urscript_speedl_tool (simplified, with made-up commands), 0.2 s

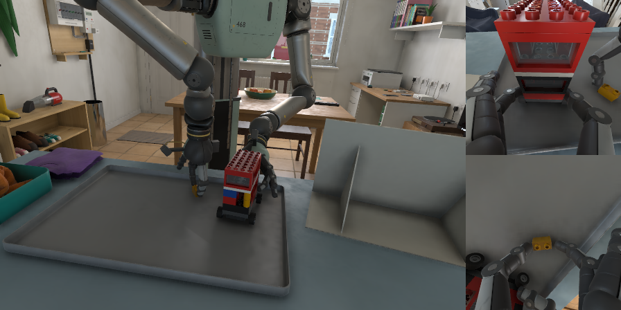R -79 379 683, -2 100 5, -42 -5 90, 38, tips 0 -29 145, 23 102 129, 0 27 147, -23 98 133. L 60 362 673, -21 44 -88, -96 7 26, 58, tips 0 39 145, 23 -77 145, 0 -36 147, -23 -78 145. Base. Camera 410, 2 38 92, 100 -6 0

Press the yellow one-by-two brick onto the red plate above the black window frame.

right: speedl(in_tool([0.000, 0.000, 0.000, 0.00, 0.00, 0.00]), a=5)
right: rq_move(196)
right: set_thumb([0.000, 0.007, 0.000])
right: set_index([0.000, 0.000, 0.000])
right: set_middle([0.000, -0.008, 0.000])
right: set_ring([0.000, 0.000, 0.000])
left: speedl(in_tool([0.000, 0.000, 0.000, 0.00, 0.00, 0.00]), a=5)
left: rq_move(168)
left: set_thumb([0.000, 0.000, 0.000])
left: set_index([0.000, 0.000, 0.000])
left: set_middle([0.000, 0.000, 0.000])
left: set_ring([0.000, 0.000, 0.000])
set_base([0.000, 0.000, 0.00])
